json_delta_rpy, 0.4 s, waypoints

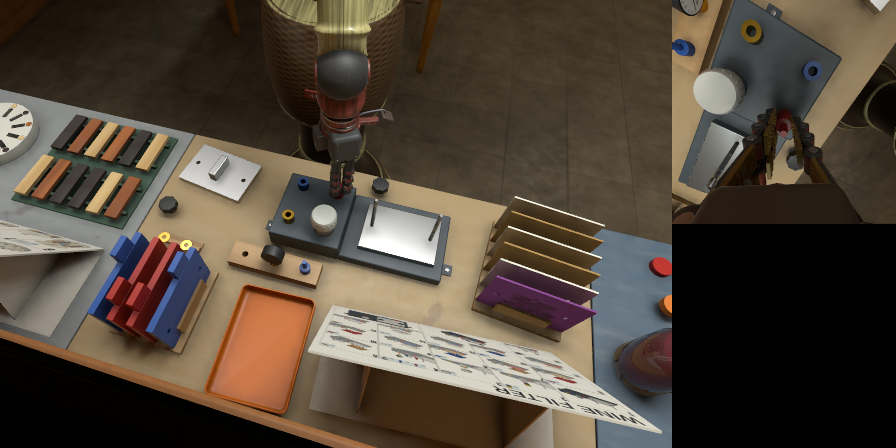R 495 128 96, 1 0 -100, -88 -47 -1, 19. Base. Camera 983 227 785, -49 -10 -87, -23 97 2

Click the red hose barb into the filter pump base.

{"arm": {"position": {"x": -1.8, "y": -0.1, "z": -13.3}, "rotation": {"roll": -0.1, "pitch": 0.1, "yaw": 0.0}, "grip": 0.00}}
